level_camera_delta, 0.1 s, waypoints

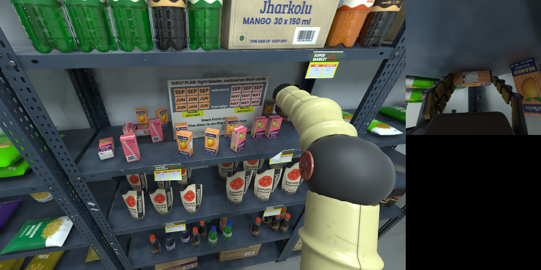R 448 367 759, 53 61 60, -75 -1 67, 98. Base. Head -10 32. Camera 400, 0 53 85, 100 0 0

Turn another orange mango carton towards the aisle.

R501491500501500500490 B499500500 E500501
